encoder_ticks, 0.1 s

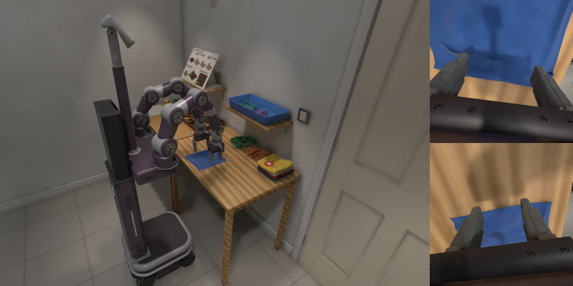R joints -10 22 38 94 5 25 -86, 420 -119 80, 0 4 -100, -100 -1 0, 56. L joints -15 30 31 95 18 24 89, 424 63 66, -1 -13 -99, -100 0 1, 94. Torso joints 672. Base. Camera -294 -1190 951, 48 72 -50, 84 -54 2
1939,2296,2481,3121,2109,2337,1070,56,1877,2384,2404,3127,2253,2319,3057,94,672,0,0,2048

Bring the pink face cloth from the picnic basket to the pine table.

1944,2315,2474,3099,2104,2344,1070,56,1882,2411,2401,3095,2268,2324,3039,94,673,0,0,2048
